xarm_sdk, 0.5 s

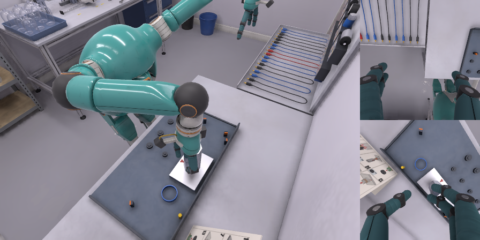R 591 -319 210, -2 -5 -100, -80 60 -2, 35, tips 0 -26 145, 12 31 146, -12 22 146. L 485 348 301, 0 0 -100, 0 -100 0, 126, tips 0 75 145, 12 -74 147, -12 -74 147. Base. Camera 748 -564 728, -38 54 -76, 83 55 -2
right.set_servo_cartesian([590.9, -318.8, 209.5, -179.0, -3.2, -126.9])
right.set_gripper_position(239)
right.move_thumb(0.0, -26.3, 144.7)
right.move_index(11.5, 30.7, 146.3)
right.move_middle(-11.5, 21.8, 146.3)
left.set_servo_cartesian([485.1, 348.2, 300.9, 180.0, 0.0, 0.1])
left.set_gripper_position(850)
left.move_thumb(0.0, 75.1, 145.5)
left.move_index(11.5, -74.1, 146.5)
left.move_middle(-11.5, -74.1, 146.5)
base.move(0.0, 0.0, 0.0)

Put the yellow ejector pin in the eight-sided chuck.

right.set_servo_cartesian([616.6, -404.4, 196.1, -177.6, -7.7, -74.0])
right.set_gripper_position(137)
right.move_thumb(0.0, -18.2, 145.5)
right.move_index(11.5, 17.9, 146.6)
right.move_middle(-11.5, 17.6, 146.7)
left.set_servo_cartesian([484.9, 348.4, 300.9, 180.0, 0.0, 0.1])
base.move(-0.1, -0.1, 0.0)
